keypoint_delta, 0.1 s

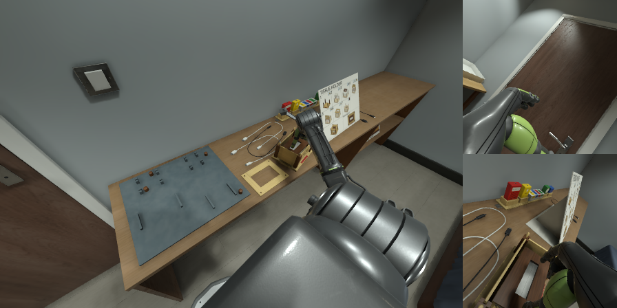R 319 520 602, -5 99 9, 67 -3 74, 50, tips 15 3 124, 15 92 126, 6 44 74, -10 40 66, -22 38 60. L -486 244 -182, -24 0 97, 92 33 23, 96, tips 15 12 123, 21 -106 124, 4 -106 125, -13 -107 122, -28 -104 102. Base. Head -40 45. Camera 632, 0 71 70, 100 0 0

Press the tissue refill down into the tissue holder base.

R494501502511500499502500490t500505500i500496500m500500500r501500500l500500500 L500500500500500500500500500 B500500500 E500500
